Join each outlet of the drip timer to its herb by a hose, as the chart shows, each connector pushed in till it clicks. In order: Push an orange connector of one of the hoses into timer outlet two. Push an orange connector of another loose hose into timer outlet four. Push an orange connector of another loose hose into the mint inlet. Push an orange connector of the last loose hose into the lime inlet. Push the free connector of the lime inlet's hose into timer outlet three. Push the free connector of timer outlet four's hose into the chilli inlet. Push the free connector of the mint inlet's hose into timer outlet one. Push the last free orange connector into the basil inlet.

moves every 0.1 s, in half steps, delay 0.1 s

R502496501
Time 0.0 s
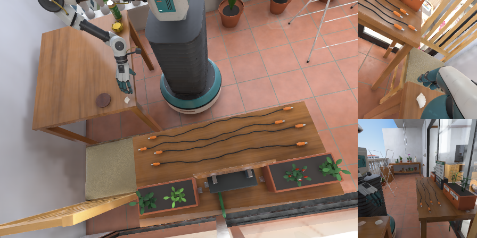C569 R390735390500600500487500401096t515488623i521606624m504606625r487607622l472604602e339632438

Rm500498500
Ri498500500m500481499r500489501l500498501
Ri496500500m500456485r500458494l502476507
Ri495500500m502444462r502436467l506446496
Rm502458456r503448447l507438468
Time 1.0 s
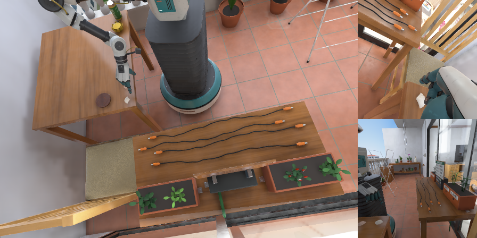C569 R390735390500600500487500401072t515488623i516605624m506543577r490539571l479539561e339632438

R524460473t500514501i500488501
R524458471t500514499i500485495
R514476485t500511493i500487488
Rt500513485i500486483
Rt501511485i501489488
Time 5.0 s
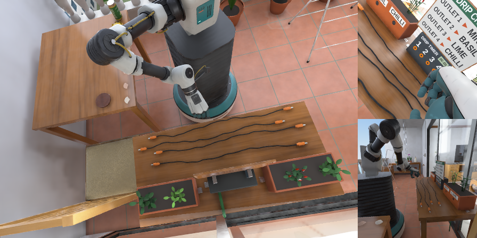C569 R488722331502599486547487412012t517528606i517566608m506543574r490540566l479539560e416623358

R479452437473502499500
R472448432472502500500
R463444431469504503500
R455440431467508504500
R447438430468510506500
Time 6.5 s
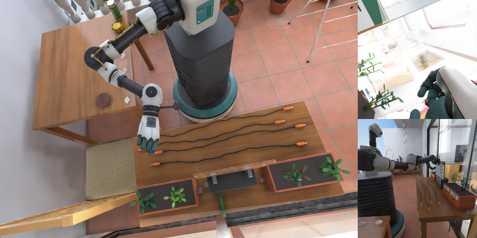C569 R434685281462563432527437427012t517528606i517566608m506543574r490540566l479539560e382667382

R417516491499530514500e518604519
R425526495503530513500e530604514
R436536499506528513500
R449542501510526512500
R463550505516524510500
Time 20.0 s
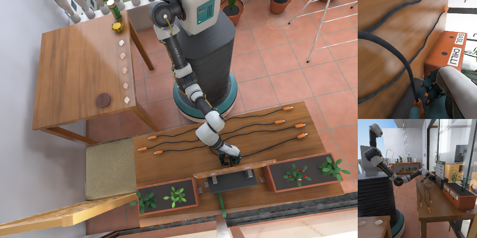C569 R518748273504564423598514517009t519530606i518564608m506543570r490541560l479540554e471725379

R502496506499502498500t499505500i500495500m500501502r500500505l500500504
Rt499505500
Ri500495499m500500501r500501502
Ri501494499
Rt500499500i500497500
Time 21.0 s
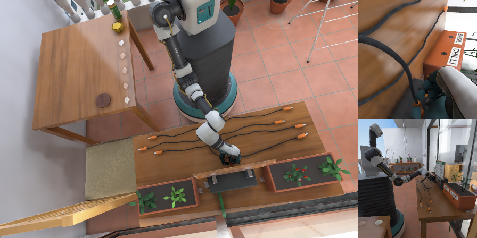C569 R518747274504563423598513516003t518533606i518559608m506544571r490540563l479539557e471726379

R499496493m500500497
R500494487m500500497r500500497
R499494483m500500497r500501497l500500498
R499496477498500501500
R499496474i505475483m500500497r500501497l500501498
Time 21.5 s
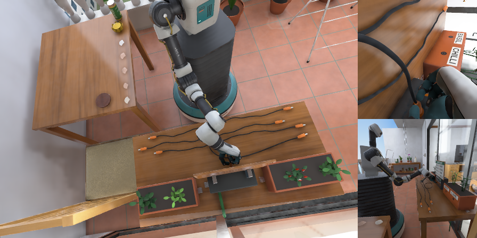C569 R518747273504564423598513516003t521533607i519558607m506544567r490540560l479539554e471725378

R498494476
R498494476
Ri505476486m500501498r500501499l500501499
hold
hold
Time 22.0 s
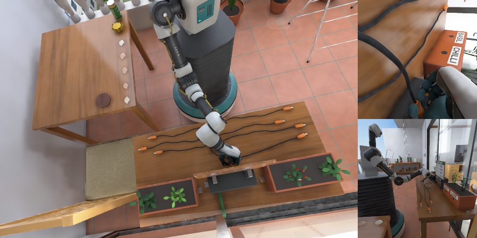C569 R519747272504564423598514517003t524534607i519558605m506544563r490541557l479541552e471724377

Rr499501499l500501499
hold
hold
R498496491t498518489i504482490
R498496501t499504498i501495498
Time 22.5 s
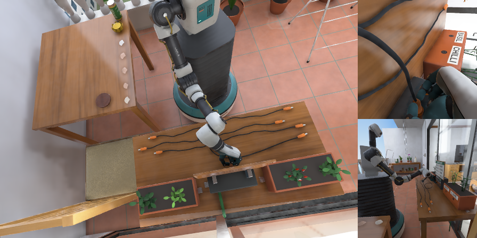C569 R519747272504564423598513517002t525535606i518559607m506545563r490542556l478542551e471724377

R498498501t500498500i500501499
R498498501t500496500i500503499
R496496508t501494502i500504499
R496496514t500496500
R497496513
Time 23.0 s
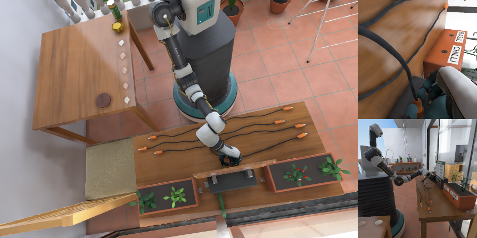C569 R518747272504563423598514516007t525531606i518561607m506545563r490542556l478542551e471725378

hold
Rt497500500i500501501m500499505r501498503l500500503
Rt495500501m500498507r500498506l500499504
Rt494500501i499501501m500499509r500499505l501498506
R504496502m500500506r500500503
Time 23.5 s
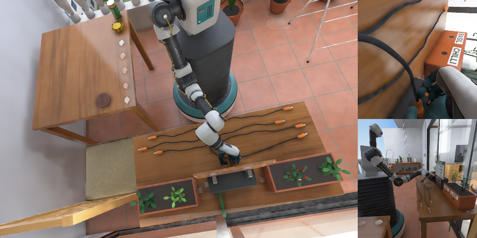C569 R518747274504563423598514516009t522529606i518563607m506543567r490541559l478541553e471726379

R507498502t497505500i500496501m500501505r500500505l501498505
R507498502
Ri500495500r500500504
Rt500500499i501494500
Rt500497500i501494500
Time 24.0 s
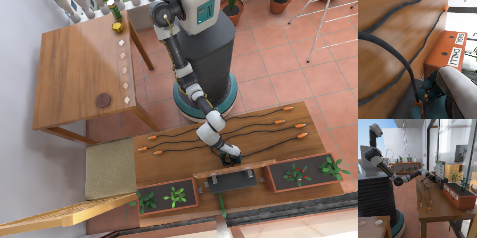C569 R519748274504563423598514516004t518533607i518560608m506544574r490540565l479539560e471726379

Rt500502498i501496497
Rt501513493i502490492m500500497r500500497l500501498
Rt503523487i504483486l501500497
Rt503525484i505478483m500500497r500500497l501500497
R499494498t503525484i506476483m500500497r500500497l501500497
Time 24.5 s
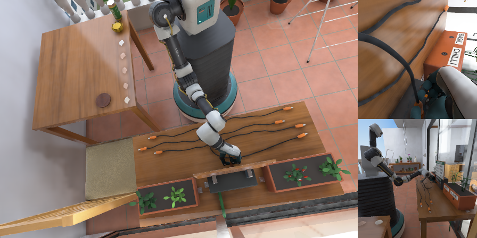C569 R519748274504563423598514516003t518533606i518558608m506544572r490541564l479539558e471726379

R498494494t503526483i506476482m500500497r500500497
R498494488500500500500t503527481i506475481m500500497r500500497l500500498
R499494483t503528479i506475480m500500497r500500497l500500498
R499494477i506475481m500500497l500500498
R498494473i506476483m500500497r500501497l500501498
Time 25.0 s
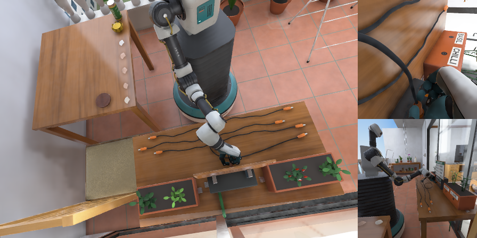C569 R519748273504564423598513517003t521533607i519557607m507544568r490540560l479539554e471725378

R497494474t500528480m500500497l500501498
R496492477
hold
Rm500501499r499501499l500501499
hold
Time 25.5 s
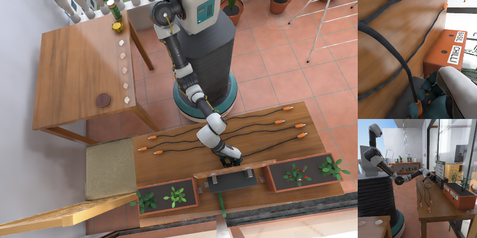C569 R519747271505564424598513517002t524534606i519558606m507544564r490541557l479540552e472723376

hold
Rr500502499l500501500
R494494490t499515492i503486493r500501500
R497496503t500499500i500499500r500499500l500499500
R498498510t500498500i500502500l500499500
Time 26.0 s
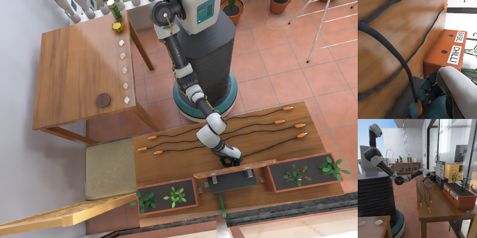C569 R519747271505564423598513517002t524534606i519558606m507545563r490543556l478542551e472723376

Rt500495500i499504500r500499500
Rt498494500i499506500m500499503r500499502l501500501
Rt496495500i499507500m500499507r500499504l501498503
Rt495498500i499504501m500498507l501499505
Rm500500506r500500506
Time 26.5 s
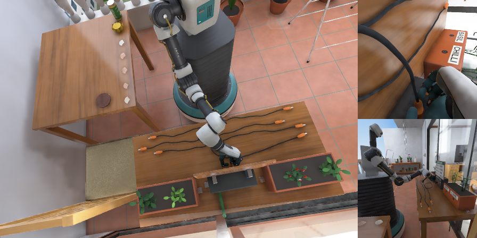C569 R519748272504564423598514516012t521527606i518565607m507544568r490540559l478540553e471725378

Rt498501500i500500501m500500505l500500502
Rr500500504l500500502
R500492506
R493472516500504500500t499500500r500500502
R483452530499508498500l501500502
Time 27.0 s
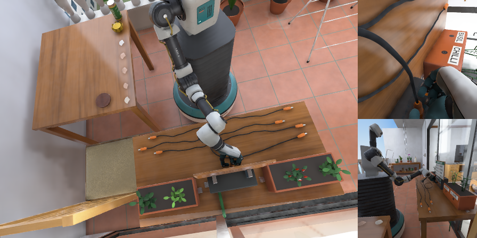C569 R519747272504564423598514516012t518528606i517566608m507543574r490540565l478539557e471725378

R465452530499518498500
R447466524499528498500
R433476517499534498500l500500501
R428482516497536497500
R426488515497538497500
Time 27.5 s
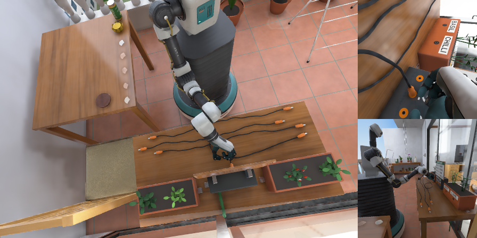C569 R507738278490563423599512497012t517528606i517566608m507543574r490540566l479539559e467730385

R428494513497540497500
R429498512496540498500
R428500513497540500500
R428500513499540498500
R429500512497540497500
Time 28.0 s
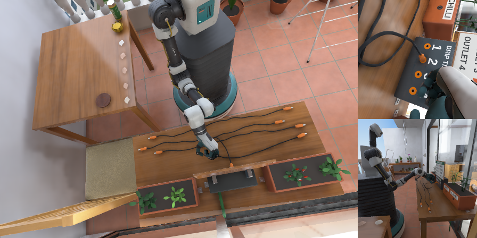C569 R486738282465562430592509462012t517528606i518566608m507543574r490540566l479539559e460735392

R429502512497540497500
R429502512497540497500
R429500512497540500500
R428502513497540500500
R428502513497540497500
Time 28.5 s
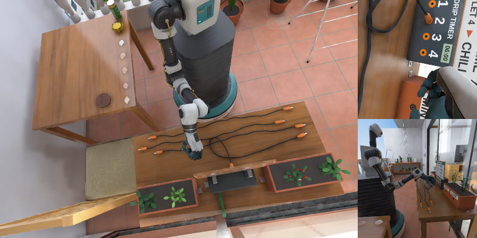C569 R466739285444562446572505431012t517528606i518566608m507543574r490540566l479539559e452736395

R429500512497540497500
R428502513499540498500
R428504513499540498500
R426512515497538497500
R425524516497538497500
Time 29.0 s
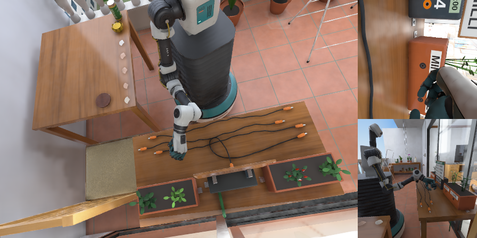C569 R446740289429563468543502410012t517528606i518566608m507543574r490540566l479539559e443735394

R419538518499538498500
R420544517499534498500
R451530513497520500500
R484508506498508501500
hold
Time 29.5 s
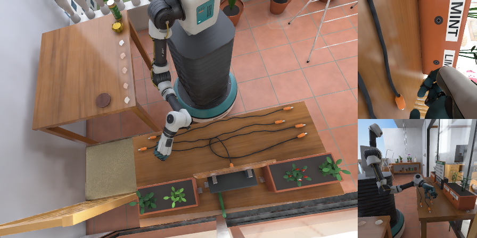C569 R426750293425565489514500401012t517528606i518566608m507543574r490540566l479539560e432734395

hold
hold
hold
R498512501500498500500
R497526503500496500500
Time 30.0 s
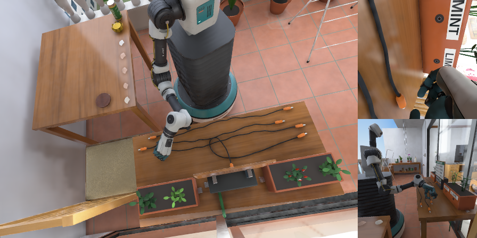C569 R426750293424564489514500401012t517528606i518566608m507543574r490540566l479539559e433734395

R498534504
R500530503
R501518502
hold
hold
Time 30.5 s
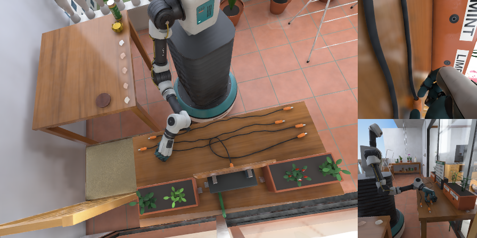C569 R426758293424564488515500401012t517528606i518566608m507543574r490540566l479539559e433734397

Rt500505500i500495500
hold
Ri500495500
Rt500502500i501495500
Ri501495500
Rt500498500i500499500
